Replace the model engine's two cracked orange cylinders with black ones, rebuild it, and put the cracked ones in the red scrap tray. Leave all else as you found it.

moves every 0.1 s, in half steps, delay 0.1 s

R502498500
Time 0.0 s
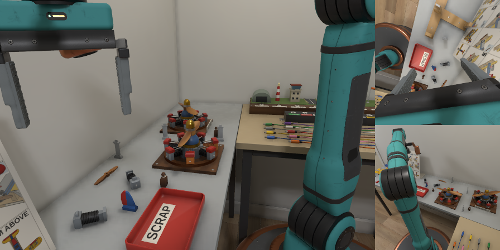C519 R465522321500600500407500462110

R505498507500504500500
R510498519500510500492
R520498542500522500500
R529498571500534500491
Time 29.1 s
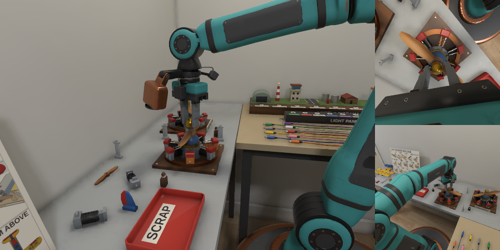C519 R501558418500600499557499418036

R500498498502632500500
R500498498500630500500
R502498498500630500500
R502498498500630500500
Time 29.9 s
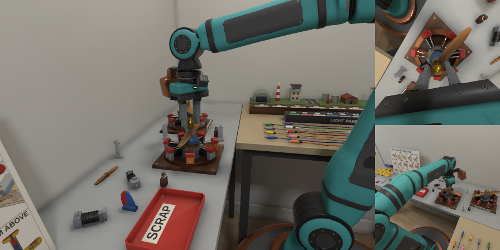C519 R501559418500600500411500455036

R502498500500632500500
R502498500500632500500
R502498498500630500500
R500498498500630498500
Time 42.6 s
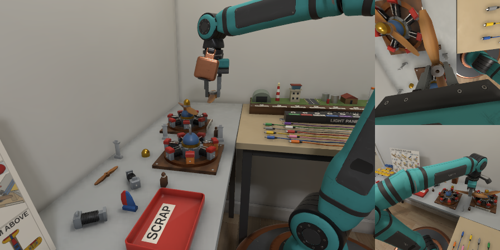C519 R523546460500600499599500484030

R544498583
R544498583500494500500
R544500583500494500500
R544508581
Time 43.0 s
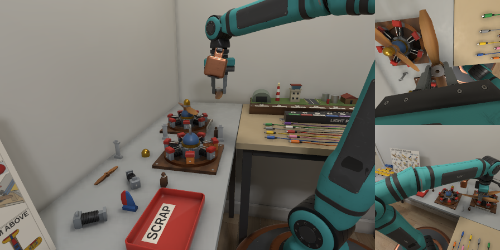C519 R532546476499600499599500488030

R541528576502496498500
R536550568502496498500
R527572553502496498500
R519582536
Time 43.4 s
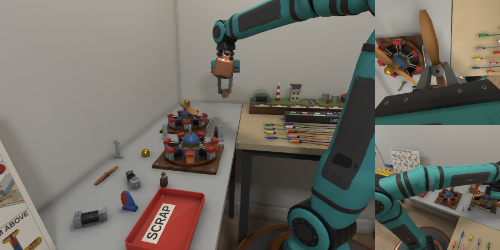C519 R539552489500600499600500491030

R510586517
R505588507
R502588500
R502586498
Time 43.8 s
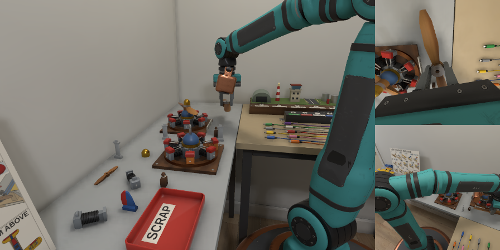C519 R541567493500600500600500491030

R500580498
R500570498
R500550498
R502530498
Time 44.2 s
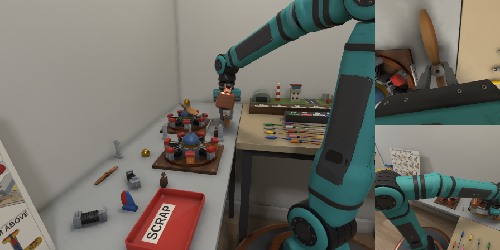C519 R541580493500600500600500491030

R502514498
R500506498500498500512
R500500498
hold
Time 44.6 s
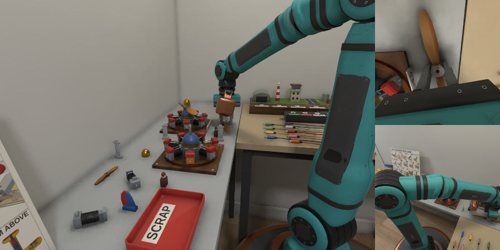C519 R541585493500600500600500491032

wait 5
R500498498
hold
hold
R500484498
R500464498500502502500
R500432498
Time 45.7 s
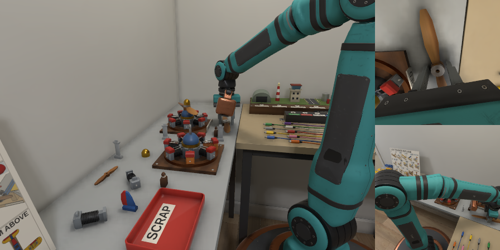C519 R541584493500600500600500492042

R498408496500500500524
R492392483500500500500
R481386464
R468386437500502500500
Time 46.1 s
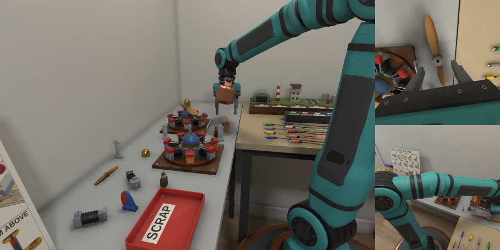C519 R540570492500600500600500492066

R456390411500504500500
R446410390500504500500
R440432378500504500500
R436462371500504500500
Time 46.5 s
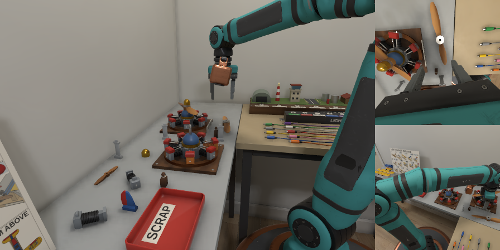C519 R533551479500600500599500489066

R434484369
R434496369498504502500
R434500369498504502500
R434500369498504502500
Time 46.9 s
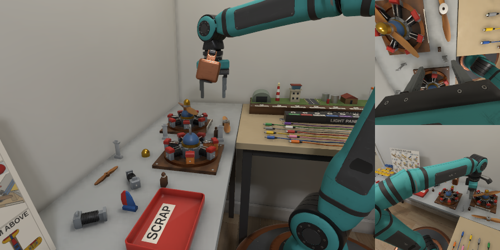C519 R521547457501600501599499487066

R434500371498504502500
R436500375498504502500
R441502382
R450502399498502502500
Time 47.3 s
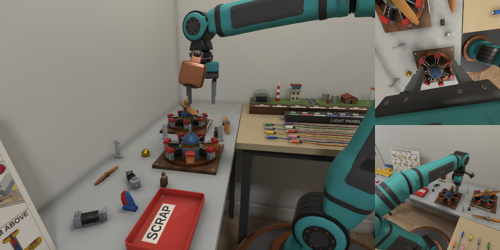C519 R508546432500600500599500484066

R462506420498502502500
R475524449
R487550471
R495578487
